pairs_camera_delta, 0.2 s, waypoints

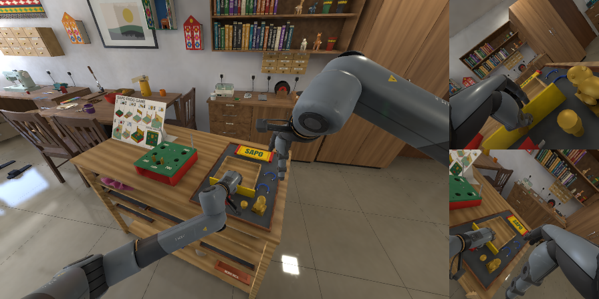R 147 29 445, 0 81 58, 12 -58 81, 96, tips 17 -13 122, 29 106 124, 6 107 125, -18 107 121. L 51 161 712, 18 44 88, -41 85 -34, 20, tips 17 -29 124, 25 -64 125, 6 -65 125, -14 -66 121. Base. Head 7 36. Camera 1460, 0 -81 -58

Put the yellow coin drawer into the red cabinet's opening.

R: position x=+0 y=+0 z=+0 | L: position x=+0 y=+7 z=+6 rotation rx=+0.1 ry=+0.0 rz=-0.1 grip=-10 thumb thumb_x=+0 thumb_y=-5 thumb_z=+0 index index_x=-1 index_y=+7 index_z=+0 middle middle_x=+0 middle_y=+6 middle_z=+0 ring ring_x=+0 ring_y=+5 ring_z=+0
